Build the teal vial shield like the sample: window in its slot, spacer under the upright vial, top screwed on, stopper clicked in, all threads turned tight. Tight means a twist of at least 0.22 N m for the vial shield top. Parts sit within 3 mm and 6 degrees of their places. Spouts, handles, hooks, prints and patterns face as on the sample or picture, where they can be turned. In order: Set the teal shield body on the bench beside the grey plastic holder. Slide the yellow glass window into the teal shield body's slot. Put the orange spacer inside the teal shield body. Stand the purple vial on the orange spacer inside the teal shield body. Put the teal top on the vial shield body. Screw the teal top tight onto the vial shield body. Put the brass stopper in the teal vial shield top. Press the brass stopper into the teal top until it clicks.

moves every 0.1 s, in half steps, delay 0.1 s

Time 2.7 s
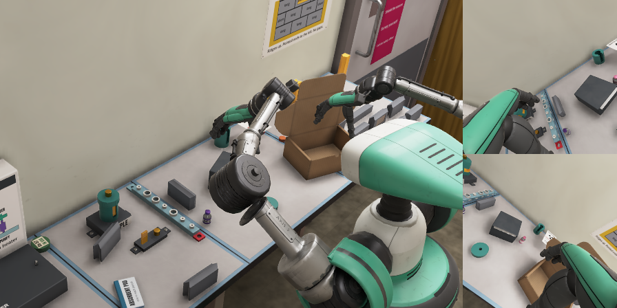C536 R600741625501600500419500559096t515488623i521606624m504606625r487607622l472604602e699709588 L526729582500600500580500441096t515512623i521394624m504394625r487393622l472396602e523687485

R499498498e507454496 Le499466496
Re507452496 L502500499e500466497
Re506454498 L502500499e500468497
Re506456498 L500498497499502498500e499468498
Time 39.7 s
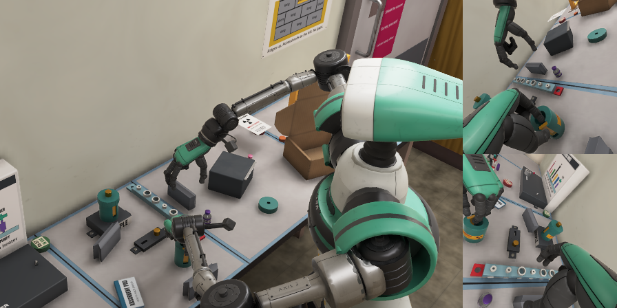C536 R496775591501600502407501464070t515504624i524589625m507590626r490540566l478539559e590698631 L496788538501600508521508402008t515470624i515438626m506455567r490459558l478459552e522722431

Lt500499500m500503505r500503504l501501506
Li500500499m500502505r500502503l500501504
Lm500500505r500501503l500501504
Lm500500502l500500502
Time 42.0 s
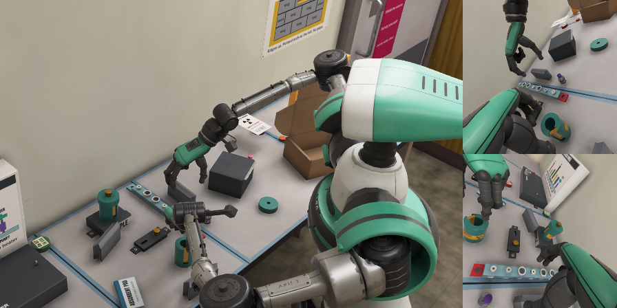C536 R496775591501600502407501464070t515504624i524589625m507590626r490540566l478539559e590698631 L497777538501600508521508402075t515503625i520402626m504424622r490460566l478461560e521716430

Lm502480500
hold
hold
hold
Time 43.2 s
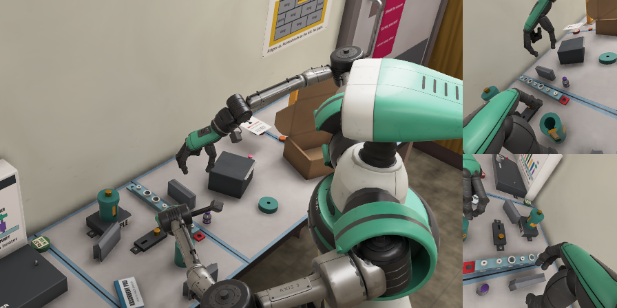C536 R503766601500600502400501494044t515518624i524577625m506577625r490541566l479539559e603693630 L495778536525596516536506407080t515500625i523405627m506404625r490459566l479461559e523721429

R527470535500532500500e539496491 L488500492511482470500t500501500i500493498
R525474536500532500500r500500501l500500501 L488502492511482470500i500499499
R527478538502534499500m500501500 L488502492512482471500i500502499
R529486541502536499500 L491502492514482470500i500503499
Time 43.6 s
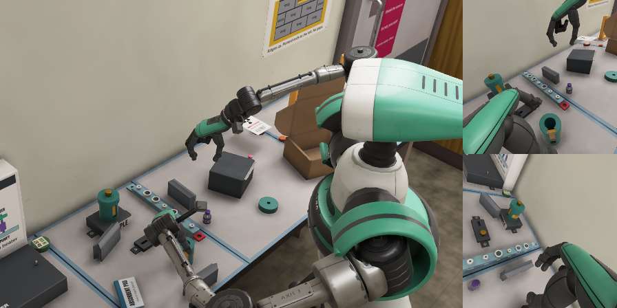C536 R508762608501600502401500514046t515517624i524577625m506577625r490540566l479539559e609692629 L493778535540588526547505412080t515500625i523403627m506405625r490460566l479461559e524724428

R529492544502536499500 L489502491515482472500t500492501i500495499m500504500r500500499l500500499
R529498546502538499500 L489504491515482472500t500484501i500499500m500508500r500500497l500500497
R529500546502538499500 L489502491517482473500t500502500i501497499m500499500r500501500l500501500
R530500545502540499500 L489504491518480472500t500507499i500500499m500497500r500500501
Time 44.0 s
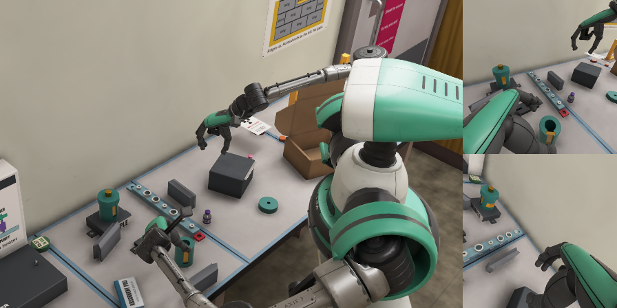C536 R513760617502600503408501539046t515516624i524577625m506577625r490540566l479539560e615691627 L492778534552575541559503419069t515491626i523402627m506410625r490460564l479460558e527730427

R530500548502540499500 L489502491519480473500i500499499l500500502
R529500546502540499500 L492504491519482473500i500502499
R529500546502538499500 L494510492519482476500i500503500e523530494
R529500546502538499500 L494520492520482478500i500502500e526532497
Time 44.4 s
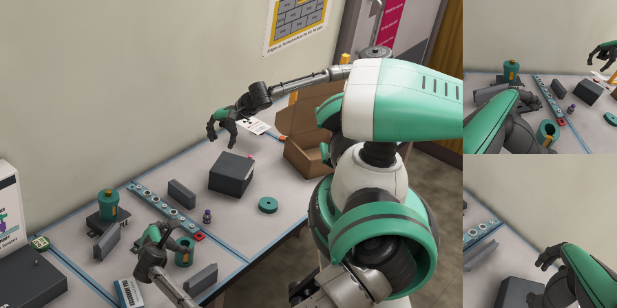C536 R520760626503600503422501563046t515516624i524577625m506577625r490540566l479539560e618690626 L490778533558558557570502428080t515500625i523403626m506406625r490460566l479461560e532736425

R529500546502538499500 L494532492520484480500t500492501i500502501m500504500r500500499l500500499
R530500548502540499500e506506498 L495540494517486483500t500501500i500501500m500499500r499500500l500501500
R530500548502540499500 L496546495516486484500t500501500m500499500r500500501l500501500
R530500548502540499500 L495548497514488486500r500500501
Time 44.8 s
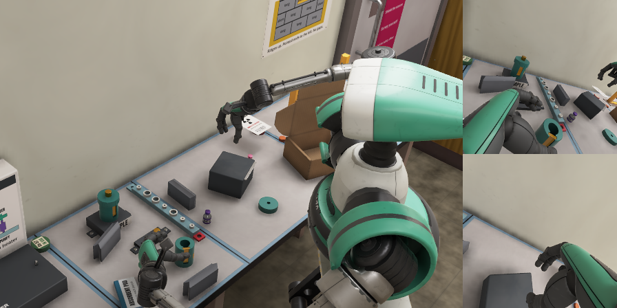C536 R526760637504600502446500584046t515516624i524577625m506577625r490540566l479539560e621690625 L489785531557540572578501438078t515499625i523406626m506406625r490460566l479461560e539746426

R529500546500540497500 L496544495512490490500
R529500546500540497500 L497534497509492492500l500499500
R529500546500538497500 L499520498
R529500546502538499500 L500506500503498497500
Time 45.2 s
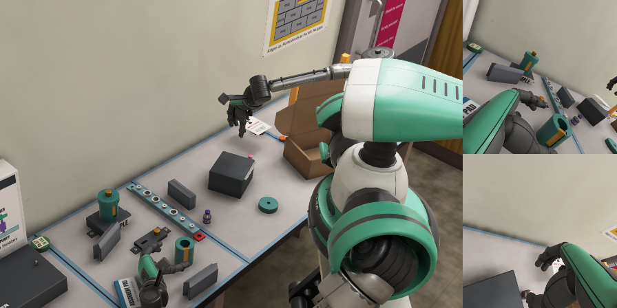C536 R532760645506600501468501595046t515516624i524577625m506577625r490540566l479539560e620690625 L488792531555532577581500442079t515500625i523405626m506406625r490460566l478461560e543750430

R530500548502538499500 L500500500
R529500546500540497500 L500500500500500500500
R529498546500540497500
R529498546500540497500e487510506
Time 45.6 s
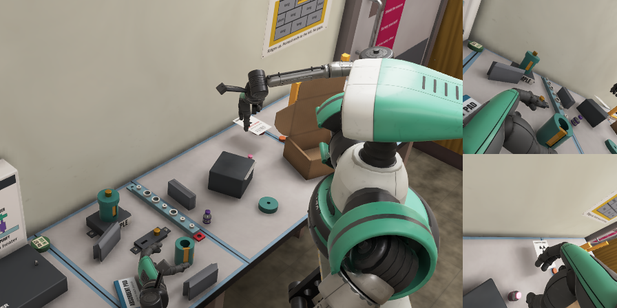C536 R538760655507600500495501600046t515516624i524577625m506577625r490540566l479539560e619690626 L488792531555531577582500442079t515500625i523405626m506406625r490460567l478461560e543751431

R530500548502538499500e488510505
R530500548502538499500e488506505
R530500548500538497500e487508506 L502500499
R529498546499540498500e482508507
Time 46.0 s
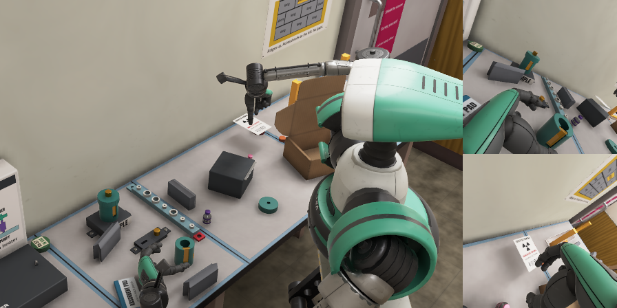C536 R544760665508600498522500598046t515516624i524577625m506577625r490540566l479539560e617691627 L488793531555531577581500442079t515500625i523405626m506406625r490460567l478461560e543751431

R529498546500540497500
R530502548500540497500
R530500548502538499500
R530500548500538500500
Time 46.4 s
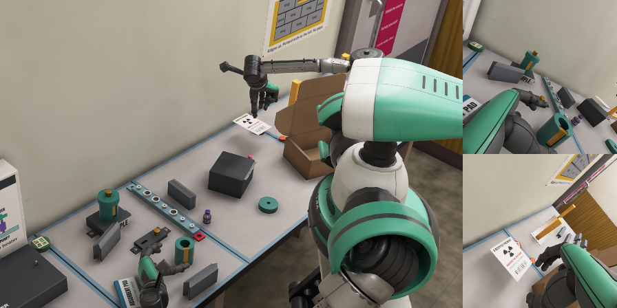C536 R550760674508600495548500587046t515516624i524577625m506577625r490540566l479539560e613693628 L488793531555531577582500442079t515500625i523405626m506406625r490460567l478461560e543751431

R530500545499538498500
R530502545499538498500
R531506540500536497500
R532512535502534499500
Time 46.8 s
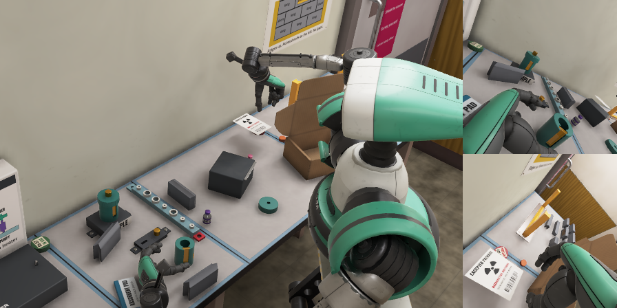C536 R556761683507599492570501572046t515516624i524577625m506577625r490540566l479539560e609694629 L488792531555532577582500442079t515500625i523405626m506406625r490460567l478461560e543751431

R532518528502530499500
R531522524500526500500
R528524521499524498500
R527522519499522498500
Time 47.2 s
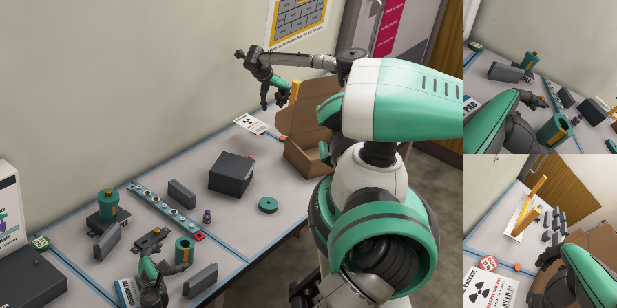C536 R562765689506599491583500556046t515516624i524577625m506577625r490540566l479539560e605695630 L488792531555532577582500442079t515500625i523405626m506406625r490460567l478461560e543751431

R517514511500514500500
hold
hold
R500498500
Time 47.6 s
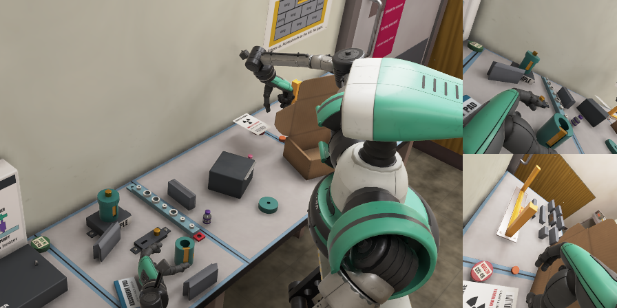C536 R565767691505599490588500548046t515516624i524577625m506577625r490540566l479539560e603695630 L488793531555532577581500442079t515500625i523405626m506406625r490460567l478461560e543751431

hold
R507504505500504500500
R517514511499514498500
R525522518499522498500
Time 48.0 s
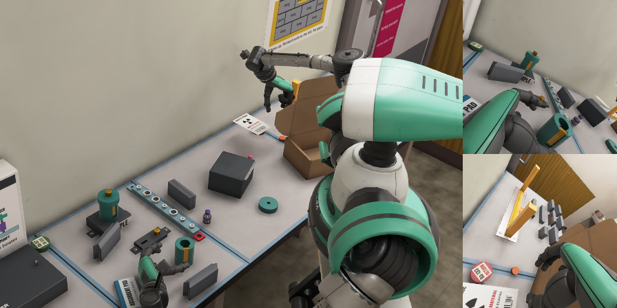C536 R566768692505599490589500545046t515516624i524577625m506577625r490540566l479539560e602695631 L488792531555531577581500442079t515500625i523405626m506406625r490460567l478461560e543751431

R528524521500524500500
R531524521500524500500
R531524518499524498500
R527522517499522498500
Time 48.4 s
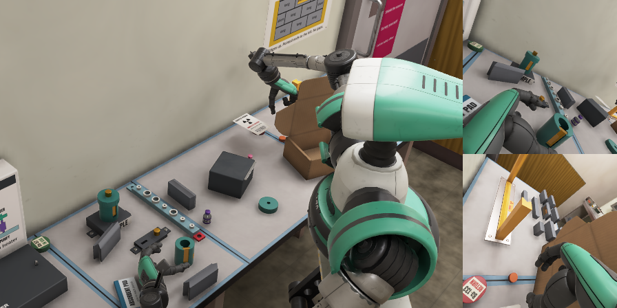C536 R571773696504599489595500531046t515516624i524577625m506577625r490540566l479539560e598697631 L488792531555531577581500442079t515500625i523405626m506406625r490460567l478461560e543751431

R523518515500518500500
R515512511500512500500
hold
hold
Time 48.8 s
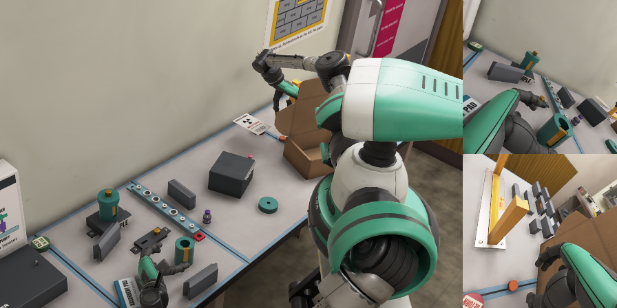C536 R575776699503599488598500520046t515516624i524577625m506577625r490540566l479539560e592699631 L488792531555532577582500442079t515500625i523405626m506406625r490460567l478461560e543751431

hold
R502516499 L510504512
R502534499 L522510526
R500550500 L528514537
R498556501 L528514537t500499500i500501500m500503500
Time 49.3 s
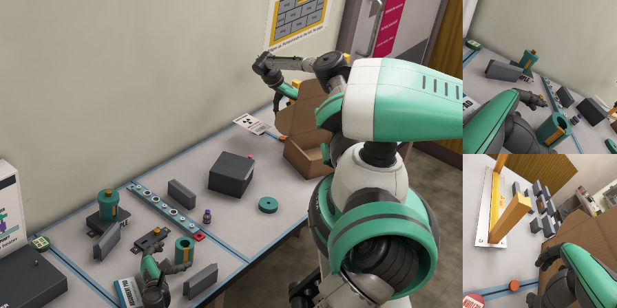C536 R575780698503599488598500520046t515516624i524577625m506577625r490540566l479539560e589701631 L491794534555531577582500442079t515500625i523405626m506406625r490460567l478461560e544752433

R500560500503498500500 L524512532t500497500i500504500m500505500
R500558497 L521510525m500505500
R500552497 L513504515i500504500m500505500
R500546500t500503500i500497500m500497500 Lt500498500i500504500m500505500
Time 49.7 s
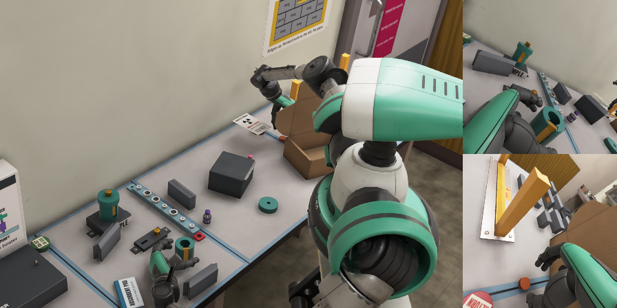C536 R575791699503599489598499521046t515516624i524577625m506577625r490540566l479539560e584704630 L495796540555531577581500442073t515498625i523409626m506410625r490460567l478461560e545754435

R500540500t500506500i500495500m500495500 Lt500498500m500505500
R502534499i500495500m500495500 Li500504500m500505500
R502520499t500505500i500495500m500495500 Lt500498500i500504500m500505500
Rt500504500i500495500m500495500 Lt500498500m500505500
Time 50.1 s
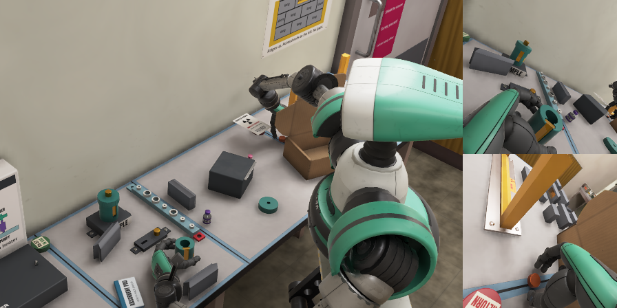C536 R575800698503599490598500521037t515521624i524573625m506573625r490540566l479539560e578711628 L496797541555532577581500442066t515496625i523413626m506416625r490460567l478461560e546754435

Rt500504500i500495500m500495500 Lt500498500i500504500m500505500
Rt500504500i500495500m500495500 Lt500498500i500504500m500505500
Rt500505500i500495500m500495500 Lt500497500i500504500m500505500
Rt500505500i500495500m500495500 Li500504500m500500499
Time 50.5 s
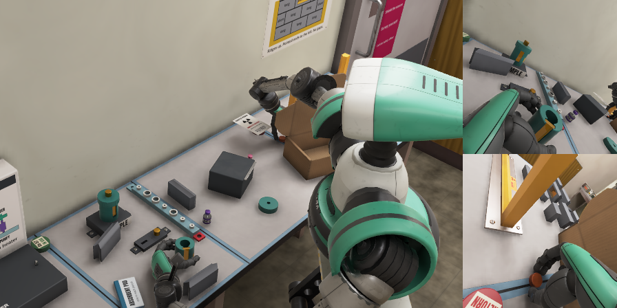C536 R575800698503599490598500521027t515525625i524567625m506567625r490540566l479539560e578712628 L496796541555532577581500442059t515494625i523418626m506421626r490460567l478461560e546754435

Rt500505500i500495500m500495500 L500500500t500497500i500505500
Rt500505500i500495500m500495500 Lt500497500i500505500m500499500
Rt500500499i500494500m500500499 Lt500497499i500506499
Rt500505499i500498499m500498499 Lt500496500i500501500
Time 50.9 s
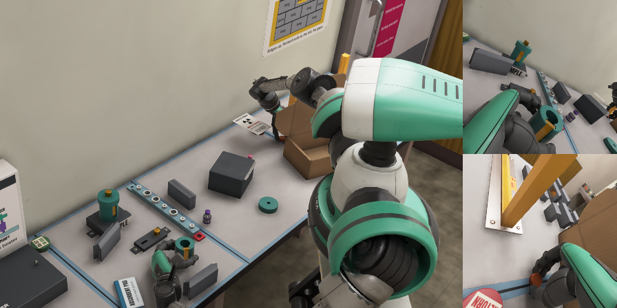C536 R575800698503599490598500521019t515529625i524562626m506563626r490540566l479539560e578712628 L496797541555532577581500442053t515490625i523423626m506421625r490460567l478461560e546754435

Rt500510497i499498498m500496498r500500498l500500498 Lt500495500
Rt501515496i499497498m500494498r500500497l501500497 Lt500495500
Ri499495498 Lt499500500
R500498500t501512497m499494498r500500497l501501497 Lt500497499i500503499m500503499r500500499
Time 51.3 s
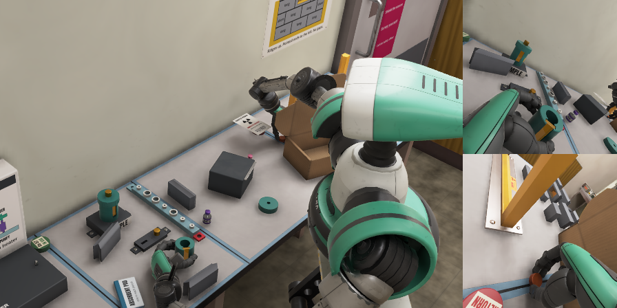C536 R575800698503599490598500521017t515530624i524562625m507563625r490540564l479539558e578712628 L496797541555532577581500442049t515486625i523423626m506421626r490460567l478461560e546754435

R500488500r500500497 Lt500492499i500506499m500505499r500500497l501500498
R498474501l500500498 Lt501488499i500507499m500506499
R500456500r500500497l500500498 Lt500489499m500505499r500500497l501500497
R500446500 Lt500488499i499507499m500506499r500500497
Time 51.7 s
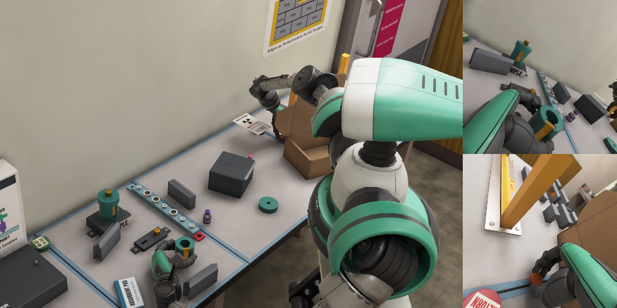C536 R575798699503599490598499521017t515530624i524561625m506563625r490540561l479540555e579710629 L496797541555532577581500442047t515485624i524424625m506423625r490460564l479461558e546754435

R500440500r500501497l500501498 Lr500500497l501500498
R496440498 Lr500500497l500500498
R485440489498492501500 Lr500500497l500500498
R471438478498484501500r500501498l500501498
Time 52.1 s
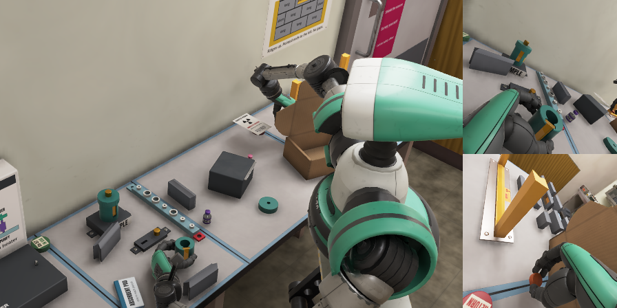C536 R575785698503599490598499522017t515530624i524561625m506563625r490541558l479540553e589701631 L496797541555532577581500442046t515485624i523424625m506423625r490460561l479461555e546754435

R459438467500476500500e557480499 Lr500499497l500499498
R448438460500472500500e550488497 Le496496495
R443438457500470500500
R441436455500468500500r500501499 Lr500499498l500499498
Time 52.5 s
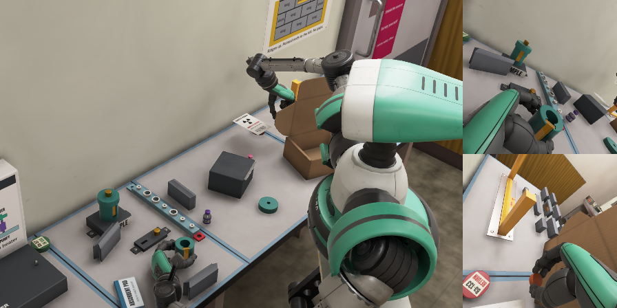C536 R568775693504599490594500535017t515530624i524561625m506563625r490542557l478541551e597698631 L496797541555531577581500442046t515485625i523424625m506423625r490459558l479460553e545755435

R443442454500468500500
R443444454500468500500
R445450450500468500500 Lt501488498i500507499r499498499l500499499
R448460444500466500500
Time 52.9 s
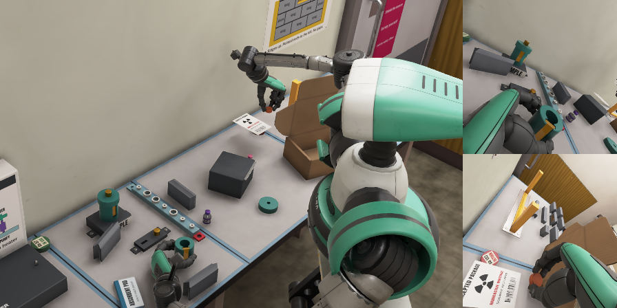C536 R556763684506599491584500555017t515530624i524561625m506563625r490542556l478541551e603696630 L495796541555532577581500442046t515485625i523424625m506423625r490459556l478459551e545754435

R453476438500462500500
R456488432500462500500
R458496428498460501500
R459498430498460501500
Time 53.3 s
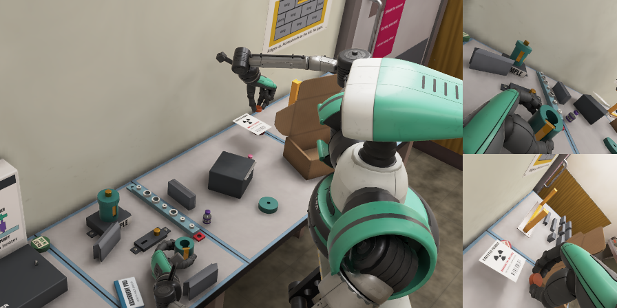C536 R545757670508599494564499576017t515530624i524561625m506563625r490542556l478541551e606695630 L496797541555532577581500442046t515485624i524424625m506423625r490457556l478458551e545754435

R461500428498460501500
R460500427500462500500e498506501
R460500427500462500500
R458498428498460501500
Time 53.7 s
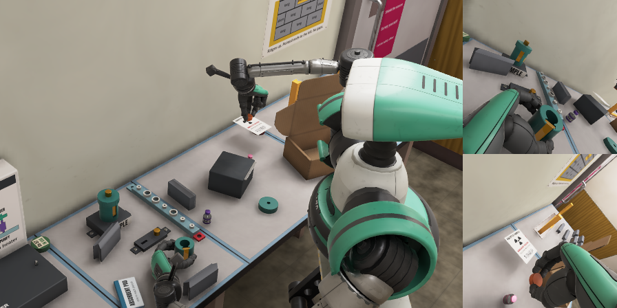C536 R538757657510599496544499590017t515530624i524561625m506563625r490542556l478541551e606695630 L496797541555532577581500442046t515485624i524424625m506423625r490457556l478458551e545754435

R460500427497460500500
R461498428500460500500
R461498428500460500500
R461500428498460501500
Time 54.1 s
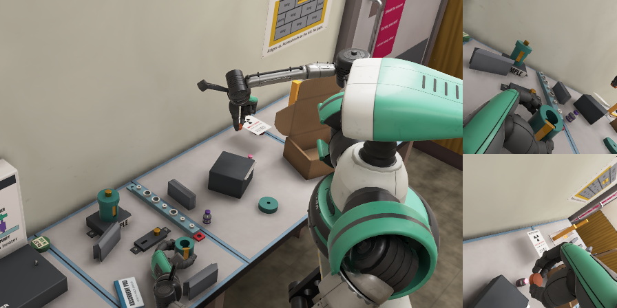C536 R530757643510599499517499599017t515530624i524561625m506563625r490542556l478541551e604695630 L496797541555532577581500442046t515485624i524424625m506423625r490457556l478458551e545754435

R461500428498462501500
R460500427500462500500
R460498427500460500500
R461498428498460501500
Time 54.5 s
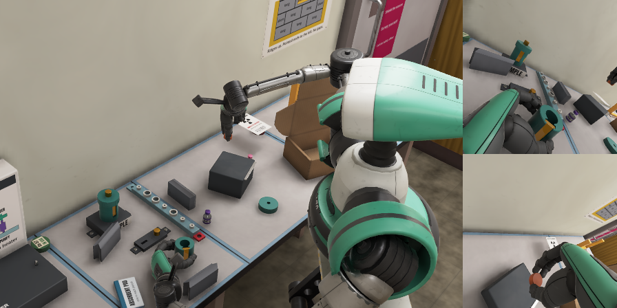C536 R522757629510599501490500599017t515530624i524561625m506563625r490542556l478541551e599695631 L496797541555532577581500442046t515485624i524424625m506423625r490457556l478458551e545754435

R461498428498460501500
R461500428500460500500
R461500428500460500500
R461498428498462501500
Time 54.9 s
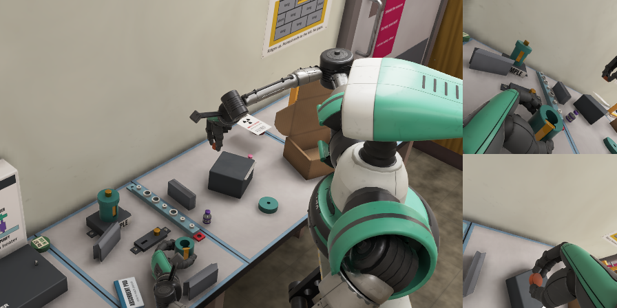C536 R514757614510599504462500593017t515530624i524561625m506563625r490542556l478541551e592697631 L496797541555532577581500442046t515485624i524424625m506423625r490457556l478458551e545754435

R461498428498462501500
R462500427498460501500
R461500428500460500500
R461498428500460500500
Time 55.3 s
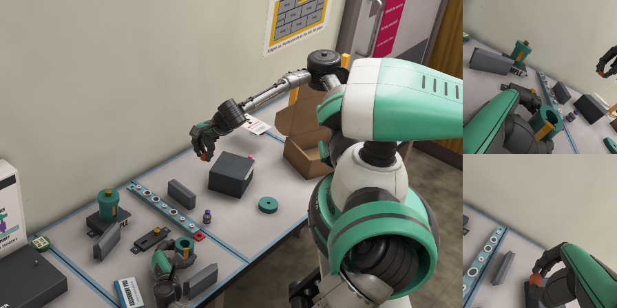C536 R505757600508599506438500579017t515530624i524561625m506563625r490542556l478541551e583698631 L496797541555532577581500442046t515485624i524424625m506423625r490457556l478458551e545754435

R461498428498460501500
R461500428498460501500e457504492
R466504429498462501500e453500487
R473510431498464501500e457502486
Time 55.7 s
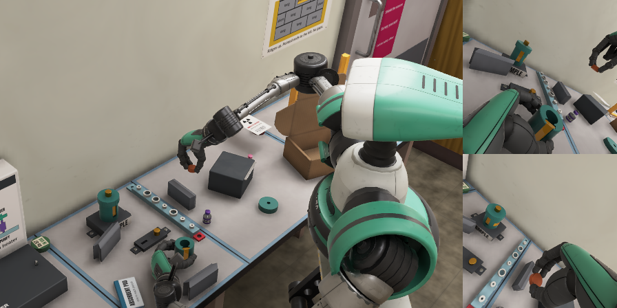C536 R496757584506599508417501556017t515530624i524561625m506563625r490542556l478541551e571700628 L496797541555532577581500442046t515485624i524424625m506423625r490457556l478458551e545754435

R485520432498468501500e463510487
R494528434500470500500
R503536438500474500500
R506536445498478501500
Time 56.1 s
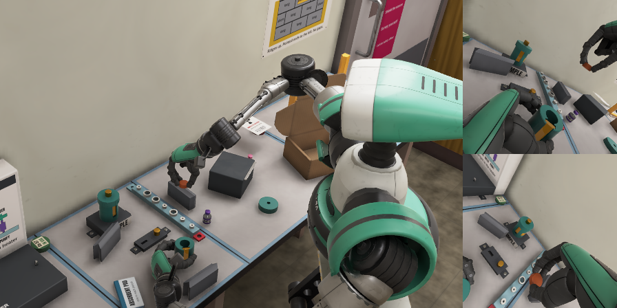C536 R493762570504599509406501535017t515530624i524561625m506563625r490542556l478541551e564703625 L496797541555532577581500442046t515485624i524424625m506423625r490457556l478458551e545754435

R506526464498486501500
hold
hold
R500498500
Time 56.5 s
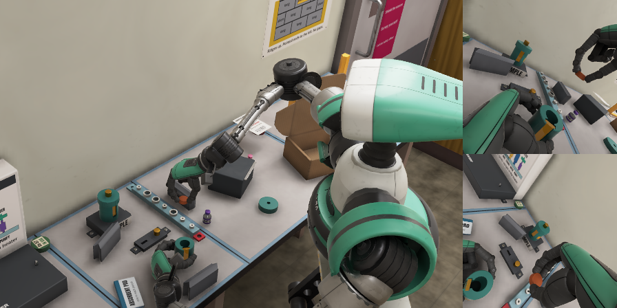C536 R494766564503600509404500528017t515530624i524561625m506563625r490542556l478541551e562704624 L496797541555532577581500442046t515485624i524424625m506423625r490457556l478458551e545754435

hold
R501506489500496500500
R506522469500486500500
R507534452500480500500
